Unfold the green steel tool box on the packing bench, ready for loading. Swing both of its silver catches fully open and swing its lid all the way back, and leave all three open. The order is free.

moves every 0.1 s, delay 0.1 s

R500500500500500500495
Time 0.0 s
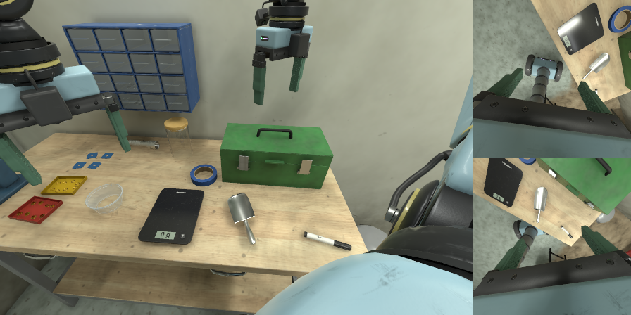C538 R519541359500600500577500564110e582490319 L436548310500600501577499564110e399505246

R505506500501502500500
R513515501501506500490
R522525502502510501500
R528533503503513501491
R530537503503515501500
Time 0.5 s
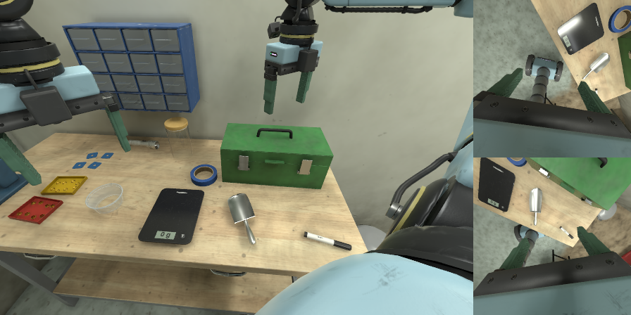C538 R526549359500600502584499555089e587495318 L436548310500600501577499564110e399505246

R530538504503515501491e528535493
R528539504503515501500e523526489
R527538504503515501491e517509484
R527539505503515500500e512496483
R527540505503515500496
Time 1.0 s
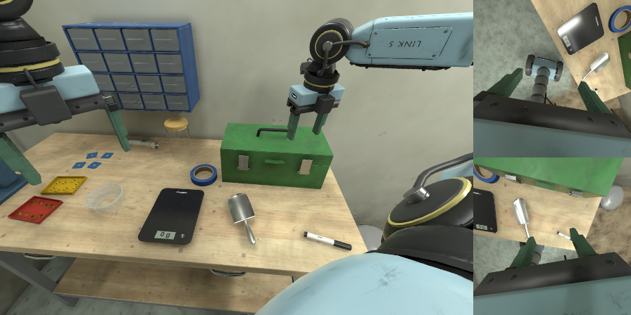C538 R543573362499600509597499526068e602509311 L436547310500600501577499564110e399505246

R525541506503514500500
R524542508503514501500
R521542510503515501500
R518542511504515501500
R513539511503513501500
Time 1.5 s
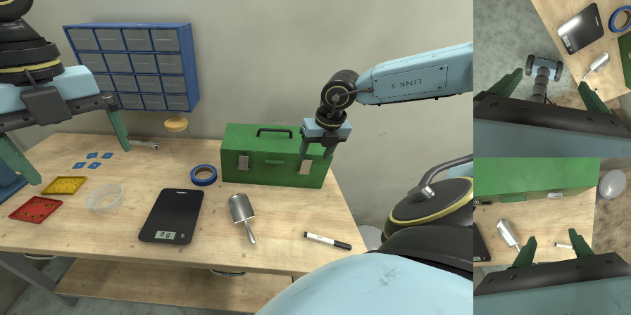C538 R554594366501599514600499501064e603509310 L436548310500600501577499564110e399505246

R508531510502510500500
R503519507502506500500
R501507503501503500500
hold
hold
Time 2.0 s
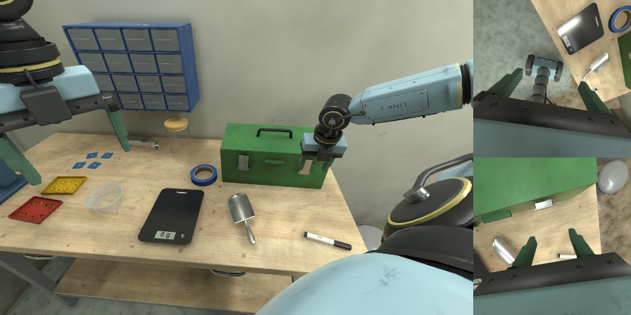C538 R557605369502598517599500487064e603514314 L436548310500600501577499564110e399505246

hold
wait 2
R500501502500500500496
R500509518500499500500
R500518533500498500493
R501522532
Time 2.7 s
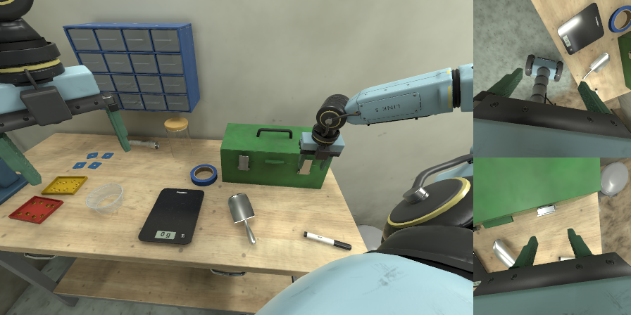C538 R557608375502598517599500488057e602517316 L436548310500600501577499564110e399505247

R502521521500500500497
R501517512
R500513506
R500508503
hold
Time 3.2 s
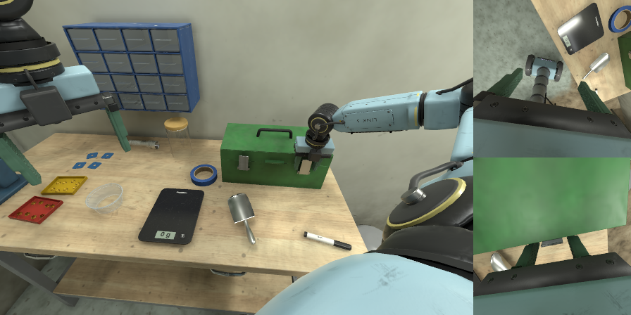C538 R558617383502599517599500489054e600531321 L436548310500600501577499564110e399505246

hold
R500500499500500500468
R500500500
hold
hold
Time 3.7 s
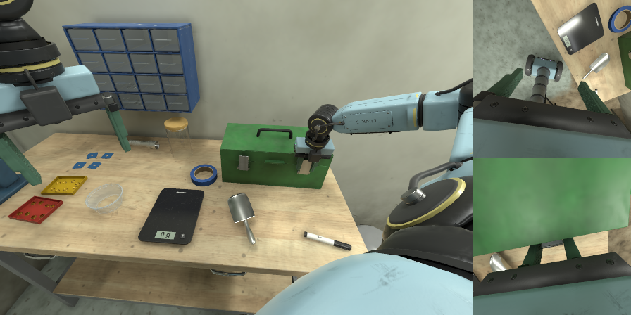C538 R558618383502599517599500489034e600531321 L436548310500600501577499564110e399505246

hold
hold
R499500500502499500500
R499500499507500499500
R499501498512500499500
R499501496516499499500
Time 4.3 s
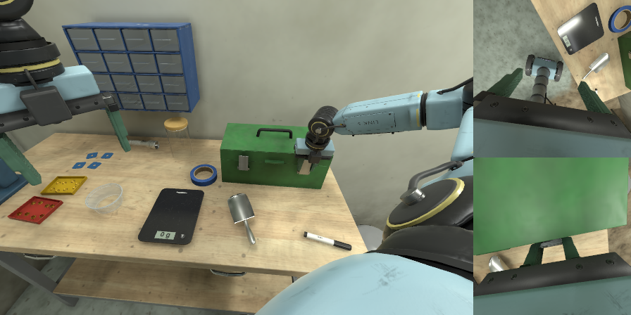C538 R558618383504596526599499489034e600528320 L436548310500600501577499564110e399505246

R499502494519499498500
R499503493519500498500
R499505491517500499506
R499508488509499500500
R499512486500499500500
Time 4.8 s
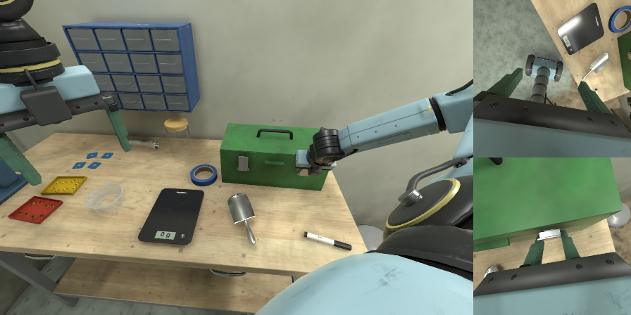C538 R558618381506583555599500489034e601524318 L436548310500600501577499564110e399505246

R498517485495500501500
R498523483493500501500
R499522489496500501500
R500519494498500500500
hold
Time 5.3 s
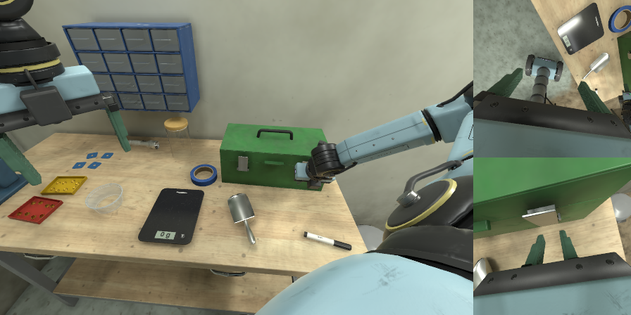C538 R557628375505587549599500489030e601528319 L436548310500600501577499564110e399505246

R500502499
hold
hold
R500497499499505502500
R500492498498513505505
R499486496497522508500
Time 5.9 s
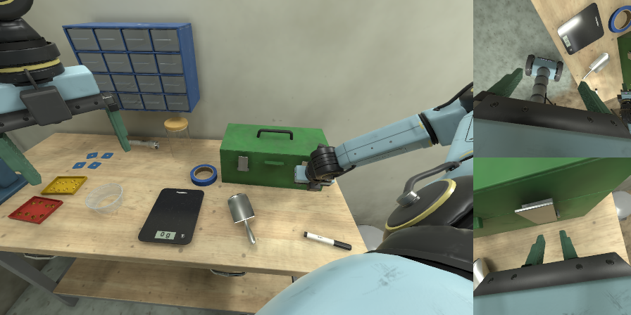C538 R557628374506588548599502484030e601529320 L436548310500600501577499564110e399505246

R498482495495529510507
R499481495495532511500
R500480495495532511500
R500480495495532512500
R499480496495532512504
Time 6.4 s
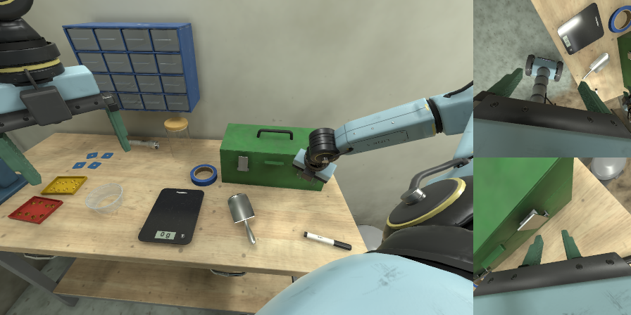C538 R556618372512593535573516433038e602524318 L436548310500600501577499564110e399505246

R499479498495532511500
R500479499494532511500
R501481502495531512500
R502481506495532512500
R502486508495528510500
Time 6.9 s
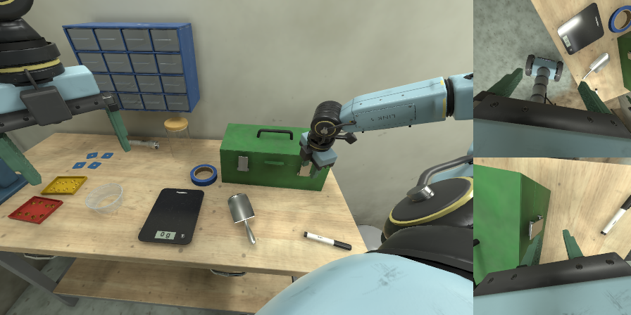C538 R556608371508597521522519404042e603521316 L436548310500600501577499564110e399505246

R501493510497521507500
R501498508498512504500
R501499503499505502500
hold
hold
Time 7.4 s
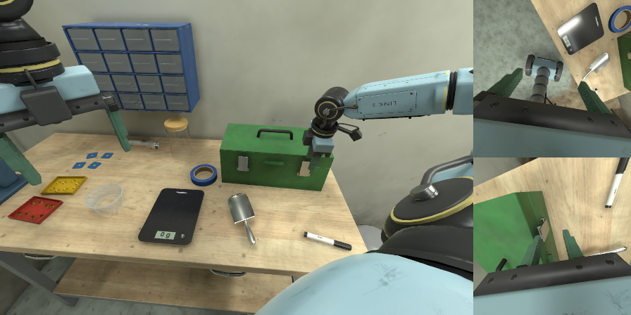C538 R557604375502599513487514402042e603521316 L436548310500600501577499564110e399505246

R500501500
hold
hold
hold
R500505503
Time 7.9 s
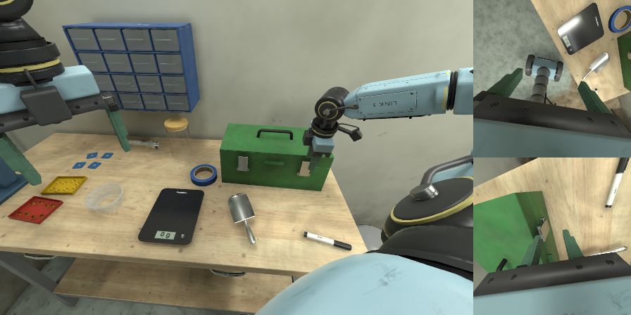C538 R557604375502599514487514402042e603521316 L436548310500600501577499564110e399505246

R500509507
R501511506
R501510503
R500510500
R500511500500499500500
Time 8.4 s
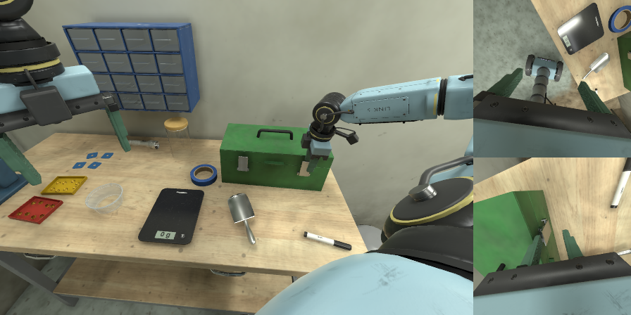C538 R557608377502599514487514402041e602524318 L436548310500600501577499564110e399505246

R501509500500496500500
R501506500499493499500
R502504499497488498500
R502504499496484499500
R502503499495483499500
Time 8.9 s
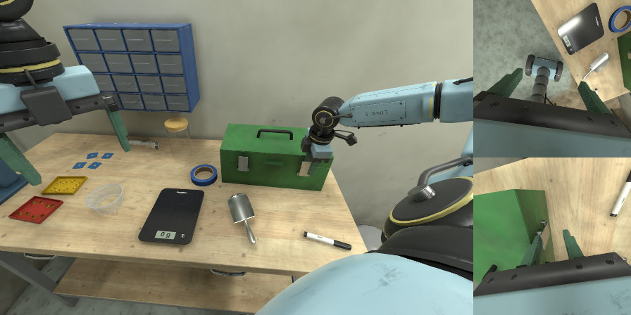C538 R558611377502599512503511401042e602526318 L436548310500600501577499564110e399505247

R501503498494482499500
R501502500494482500500
R502500500495483500500
R502501499494483500500
R501501498493483501500
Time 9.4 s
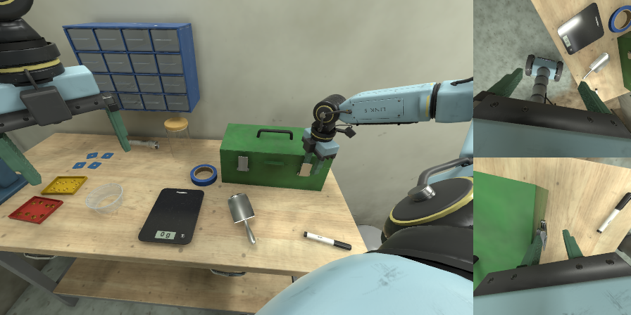C538 R560611376500600503532503405041e601527319 L436548310500600501577499564110e399505247

R500502498493483501500
R500502498493482501500
R499503499493482502500
R499504499493482502500
R499505499492482503500
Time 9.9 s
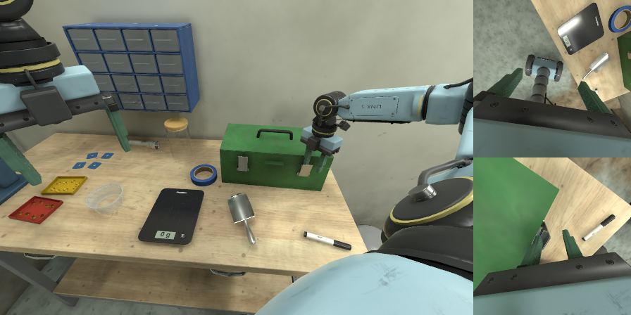C538 R561610376498600491562494422041e600531321 L436548310500600501577499564110e399505247

R498505500492483503500
R498506500493485503500
R497507500493487502500
R497507499495491501500
hold
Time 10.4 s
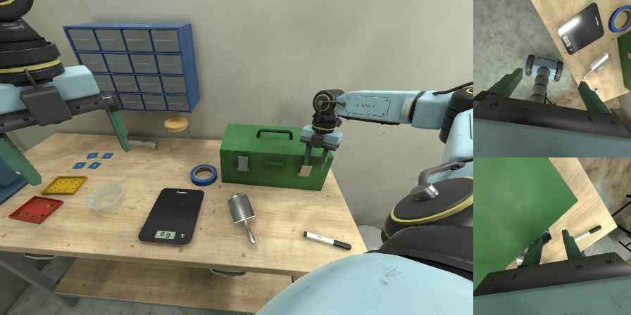C538 R561609377496598482578491439039e598536324 L436547310500600501577499564110e399505247

hold
hold
R496505495501502498500
R496504493504505497500
R496509488505509497500
R497514484506512497500
